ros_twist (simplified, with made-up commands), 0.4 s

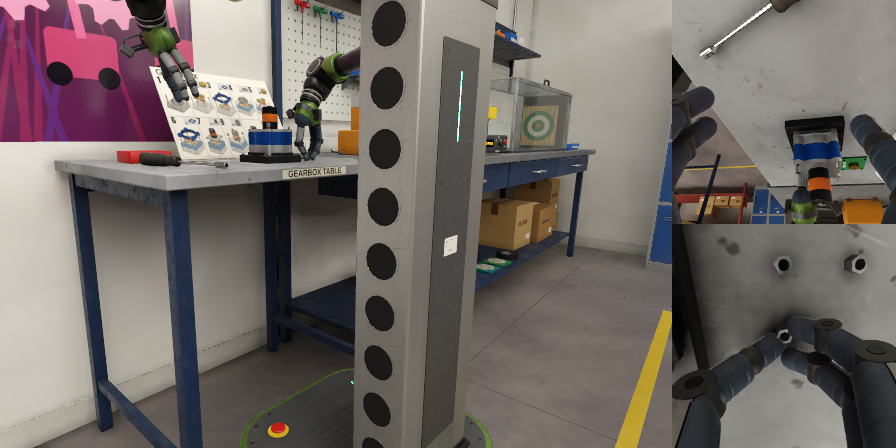R 393 -191 868, 9 -10 -99, 11 -99 11, 0, tips 0 -9 145, 12 11 147, -12 5 145. L 400 188 1012, -10 -36 -93, 97 -26 0, 96, tips 0 57 146, 12 -56 146, -12 -56 146. Base. Camera -528 671 918, 67 -72 -20, -73 -68 1

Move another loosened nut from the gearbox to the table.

right_twist: {linear: {x: 0.000, y: 0.000, z: 0.000}, angular: {x: 0.00, y: 0.00, z: 0.00}}
right_gripper: {position: 0.002}
right_thumb: {thumb_x: 0.000, thumb_y: -0.017, thumb_z: 0.005}
right_index: {index_x: 0.000, index_y: 0.028, index_z: 0.010}
right_middle: {middle_x: 0.000, middle_y: 0.009, middle_z: 0.001}
left_twist: {linear: {x: 0.000, y: 0.000, z: 0.000}, angular: {x: 0.00, y: 0.00, z: 0.00}}
left_gripper: {position: 0.096}
left_thumb: {thumb_x: 0.000, thumb_y: 0.000, thumb_z: 0.000}
left_index: {index_x: 0.000, index_y: 0.000, index_z: 0.000}
left_middle: {middle_x: 0.000, middle_y: 0.000, middle_z: 0.000}
cmd_vel: {linear: {x: 0.000, y: 0.000}, angular: {z: 0.000}}
